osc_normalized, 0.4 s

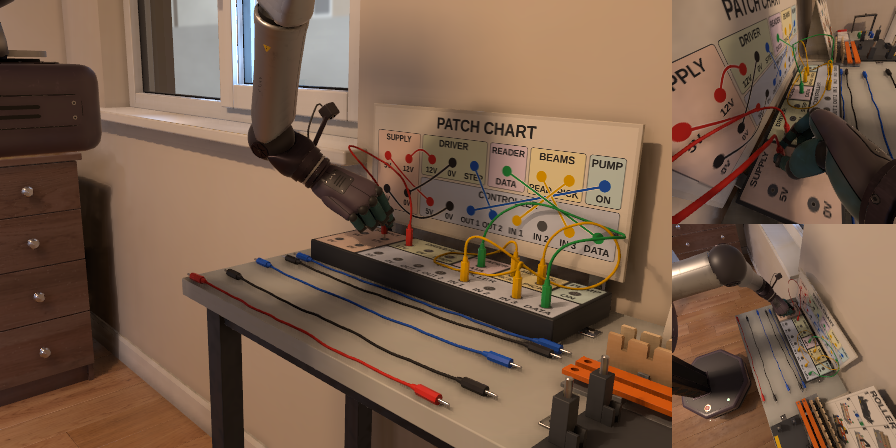R 663 39 67, 68 2 -73, 0 -100 -2, 0, tips 15 37 124, 16 58 125, 6 44 66, -10 42 59, -22 41 53. Base. Camera -98 -701 332, 64 73 -25, 75 -66 1

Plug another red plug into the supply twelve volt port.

[-0.003, 0.010, -0.076, 0.000, 0.000, 0.000, 1.00, 0.008, 0.066, -0.033, 0.013, -0.062, -0.039, 0.000, 0.002, -0.009, 0.000, 0.004, -0.006, -0.002, 0.005, -0.009, 0.000, 0.000, 0.000]
